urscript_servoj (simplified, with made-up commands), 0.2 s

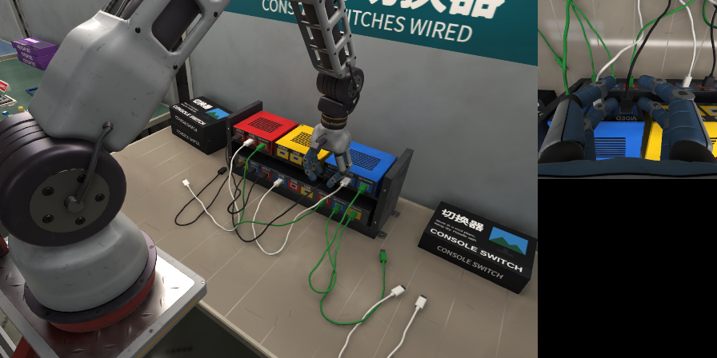R joints 11 44 104 1 32 -103, 728 -104 976, 0 1 -100, -3 100 1, 30, tips 18 -23 146, 18 23 146, -18 23 146, -18 -23 146. Torso joints 564. Base. Camera 66 -386 1481, 66 46 -59, 58 -81 2
servoj([0.1912, 0.7660, 1.8101, 0.0159, 0.5670, -1.8015])
rq_move(194)
set_thumb([0.018, -0.023, 0.146])
set_index([0.018, 0.023, 0.146])
set_middle([-0.018, 0.023, 0.146])
set_ring([-0.018, -0.023, 0.146])
set_torso([0.564])
set_base([0.000, 0.000, 0.0000])

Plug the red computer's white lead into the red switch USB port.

servoj([0.1891, 0.7069, 1.8670, 0.0156, 0.5691, -1.8034])
rq_move(195)
set_middle([-0.018, 0.024, 0.146])
set_base([0.000, 0.000, -0.0001])
